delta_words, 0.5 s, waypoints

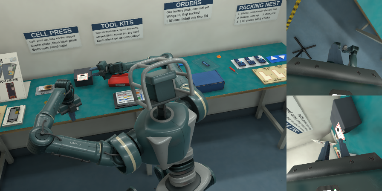R -373 988 1402, -88 34 33, 33 94 -11, 28. L -401 947 948, -1 100 0, 75 0 66, 0. Base. Camera 1119, -3 65 76, 100 5 0

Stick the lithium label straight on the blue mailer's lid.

R left 30 down 48 near 7 tipaway 0 close 3 L right 0 tipright 1 B500500500
